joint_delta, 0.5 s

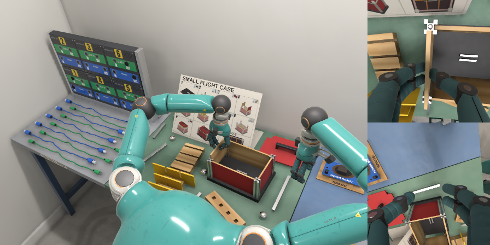R joints 145 87 -94 114 119 -96 -110, 427 -251 248, 0 0 -100, -97 26 0, 45, tips 0 -32 145, 12 30 147, -12 30 147. L joints 121 56 -77 99 -79 96 -24, 504 114 142, 0 10 -100, -6 -99 -10, 0, tips 0 7 145, 12 -10 146, -12 -9 146. Torso joints 388. Base. Camera -337 -371 1124, 60 47 -65, 52 -84 -12

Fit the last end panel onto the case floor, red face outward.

R500500500500500500500500t500500500i500500500m500500500 L471495489512473473508500t500477486i500519490m500521489
